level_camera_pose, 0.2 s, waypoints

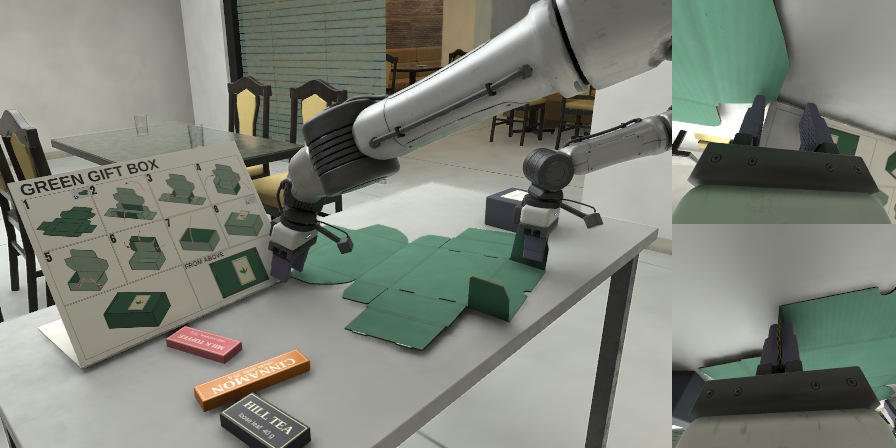R 388 422 988, -6 100 -2, -56 -5 -82, 2. L -109 425 957, -26 96 14, -46 0 -89, 44. Base. Camera 458, -1 33 94, 100 3 0
R597606497494600498444495418002 L473606489474596514454500411044 B500500500

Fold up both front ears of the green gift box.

R601607497499600500441500419003 L469607487472595514455500411043
